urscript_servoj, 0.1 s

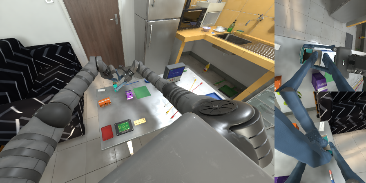R joints 43 32 -29 60 -117 90 -100, 667 -224 38, 21 74 -64, 96 -28 0, 51. L joints 72 -18 -65 35 -134 73 13, 662 -249 110, 21 -49 -85, -25 -86 44, 16. Camera 84 -44 624, 55 -38 -75, -57 -82 0
servoj([0.7591, 0.5514, -0.5073, 1.0525, -2.0501, 1.5723, -1.7386]) # right
rq_move(151) # right
servoj([1.2603, -0.3076, -1.1294, 0.6108, -2.3351, 1.2763, 0.2347]) # left
rq_move(222) # left

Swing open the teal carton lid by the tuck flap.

servoj([0.7600, 0.5510, -0.5087, 1.0516, -2.0516, 1.5728, -1.7370]) # right
rq_move(158) # right
